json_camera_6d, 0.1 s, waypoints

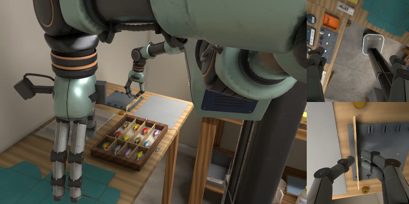R -105 -36 1572, -18 85 49, -91 -33 24, 13, tips 0 -15 145, 12 14 147, -12 14 147. L -116 87 470, -6 88 46, 4 -46 89, 126, tips 0 75 145, 12 -74 147, -12 -74 147. Base. Camera 763, 7 -88 -46
{"right": {"position": [-0.105, -0.036, 1.572], "rotation": [-0.369, 0.399, -0.839, -0.912, -0.332, 0.243], "gripper": 0.013, "thumb": [0.000, -0.015, 0.145], "index": [0.012, 0.014, 0.147], "middle": [-0.012, 0.014, 0.147]}, "left": {"position": [-0.116, 0.087, 0.470], "rotation": [-0.997, -0.076, 0.005, 0.039, -0.460, 0.887], "gripper": 0.126, "thumb": [0.000, 0.075, 0.145], "index": [0.012, -0.074, 0.147], "middle": [-0.012, -0.074, 0.147]}, "base": [0.000, 0.000, 0.000]}

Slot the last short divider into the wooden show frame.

{"right": {"position": [-0.104, -0.034, 1.575], "rotation": [-0.372, 0.406, -0.835, -0.911, -0.333, 0.244], "gripper": 0.013, "thumb": [0.000, -0.015, 0.145], "index": [0.012, 0.014, 0.146], "middle": [-0.012, 0.015, 0.147]}, "left": {"position": [-0.115, 0.088, 0.470], "rotation": [-0.997, -0.076, 0.005, 0.039, -0.461, 0.887], "gripper": 0.126, "thumb": [0.000, 0.075, 0.145], "index": [0.012, -0.074, 0.147], "middle": [-0.012, -0.074, 0.147]}, "base": [0.000, -0.001, 0.000]}
